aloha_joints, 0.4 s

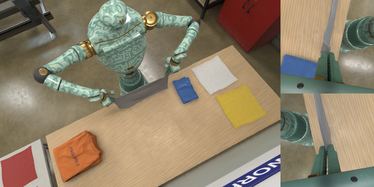R joints -40 126 24 127 129 -45 -36, 352 -229 1112, 1 37 -93, 100 -1 1, 5. L joints 67 68 -68 127 120 -91 -7, 350 218 1111, 0 -37 -93, -100 1 0, 3. Torso joints 459. Base. Camera 814 -129 2189, -36 8 -93, 44 89 -9
[1.166, 1.185, -1.182, 2.221, 2.097, -1.583, -0.128, 0.02, -0.695, 2.203, 0.415, 2.217, 2.256, -0.787, -0.628, 0.05, 0.459, 0.000, 0.000, 0.000]

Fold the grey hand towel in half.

[1.170, 1.180, -1.183, 2.213, 2.102, -1.590, -0.128, 0.00, -0.694, 2.199, 0.414, 2.214, 2.258, -0.792, -0.632, 0.06, 0.459, 0.000, 0.000, 0.000]
